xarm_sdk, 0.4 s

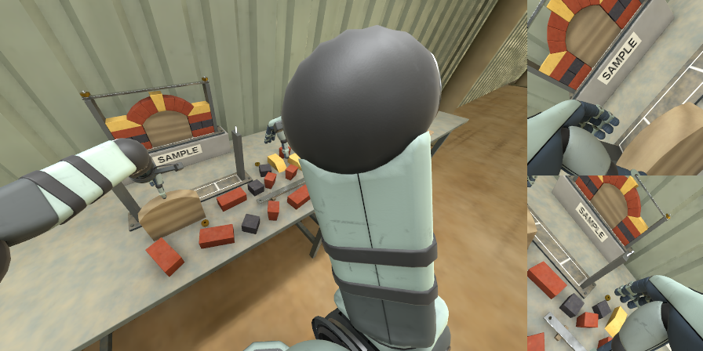R 492 -323 331, 1 0 -100, 100 0 1, 81, tips 13 -10 103, 18 89 104, 3 90 105, -11 90 102. L 647 18 207, 0 0 -100, -100 -1 0, 62, tips 13 -2 104, 18 -77 105, 3 -76 105, -10 -77 102. Base. Head -32 41. Camera 126 -46 615, 64 -40 -65, -53 -85 0
right.set_servo_cartesian([491.6, -323.5, 331.3, 179.5, -0.2, 90.0])
right.set_gripper_position(850)
right.move_thumb(12.5, -10.3, 103.3)
right.move_index(17.8, 89.0, 104.3)
right.move_middle(3.3, 89.6, 105.3)
right.move_ring(-10.5, 89.9, 102.2)
left.set_servo_cartesian([647.1, 18.0, 207.2, -179.7, -0.1, -89.5])
left.set_gripper_position(652)
left.move_thumb(12.7, -2.3, 104.4)
left.move_index(17.7, -77.0, 105.4)
left.move_middle(3.5, -76.4, 105.3)
left.move_ring(-10.4, -77.3, 102.1)
base.move(0.0, 0.0, 0.0)
head.move(-32.3, 40.7)

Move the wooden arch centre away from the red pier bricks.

right.set_servo_cartesian([492.5, -323.7, 330.8, 179.6, -0.3, 90.0])
left.set_servo_cartesian([646.7, 18.0, 176.1, -179.8, -0.1, -89.5])
left.set_gripper_position(525)
left.move_thumb(12.7, -8.9, 104.4)
left.move_index(17.7, -72.8, 105.4)
left.move_middle(3.5, -73.3, 105.3)
left.move_ring(-10.4, -74.9, 102.1)
base.move(-0.2, -0.1, 0.0)
